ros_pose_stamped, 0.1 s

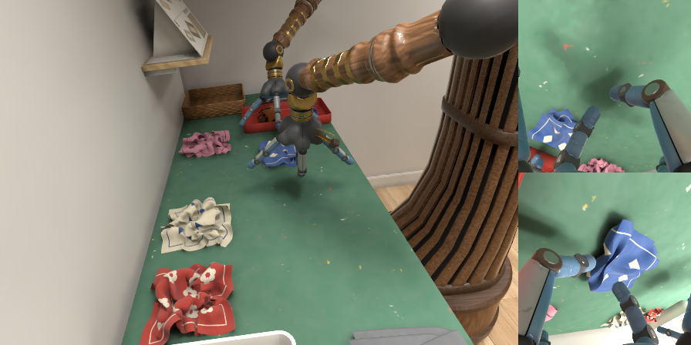R 598 -207 79, 5 46 -89, 9 88 46, 40, tips 0 -30 179, 146 0 157, 0 30 179, -146 0 157. L 577 176 108, 2 -19 -98, 10 98 -19, 26, tips 0 23 179, 144 0 160, 0 -23 179, -144 0 159. Base. Camera 706 1048 644, -1 -85 -52, -99 7 -10
right_pose: {position: {x: 0.5976, y: -0.2072, z: 0.0794}, orientation: {x: 0.049, y: 0.970, z: 0.237, w: 0.011}}
right_gripper: {position: 0.0403}
right_thumb: {thumb_x: 0.0000, thumb_y: -0.0302, thumb_z: 0.1789}
right_index: {index_x: 0.1458, index_y: -0.0002, index_z: 0.1572}
right_middle: {middle_x: -0.0003, middle_y: 0.0297, middle_z: 0.1791}
right_ring: {ring_x: -0.1460, ring_y: -0.0003, ring_z: 0.1572}
left_pose: {position: {x: 0.5765, y: 0.1763, z: 0.1084}, orientation: {x: 0.048, y: 0.994, z: -0.097, w: 0.017}}
left_gripper: {position: 0.0263}
left_thumb: {thumb_x: 0.0000, thumb_y: 0.0234, thumb_z: 0.1789}
left_index: {index_x: 0.1439, index_y: 0.0000, index_z: 0.1596}
left_middle: {middle_x: -0.0001, middle_y: -0.0226, middle_z: 0.1788}
left_ring: {ring_x: -0.1444, ring_y: -0.0001, ring_z: 0.1591}
base: {forward: 0.0000, left: 0.0000, turn_left: 0.000}

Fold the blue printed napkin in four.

right_pose: {position: {x: 0.5948, y: -0.2154, z: 0.0933}, orientation: {x: 0.071, y: 0.972, z: 0.224, w: 0.015}}
right_gripper: {position: 0.0402}
right_thumb: {thumb_x: 0.0000, thumb_y: -0.0304, thumb_z: 0.1787}
right_index: {index_x: 0.1459, index_y: -0.0002, index_z: 0.1571}
right_middle: {middle_x: -0.0003, middle_y: 0.0296, middle_z: 0.1791}
right_ring: {ring_x: -0.1461, ring_y: -0.0003, ring_z: 0.1571}
left_pose: {position: {x: 0.5760, y: 0.1456, z: 0.1016}, orientation: {x: 0.012, y: 0.997, z: -0.077, w: 0.004}}
left_gripper: {position: 0.0275}
left_thumb: {thumb_x: 0.0000, thumb_y: 0.0236, thumb_z: 0.1790}
left_index: {index_x: 0.1460, index_y: 0.0000, index_z: 0.1572}
left_middle: {middle_x: -0.0001, middle_y: -0.0235, middle_z: 0.1792}
left_ring: {ring_x: -0.1463, ring_y: -0.0001, ring_z: 0.1572}
base: {forward: 0.0000, left: 0.0001, turn_left: 0.000}
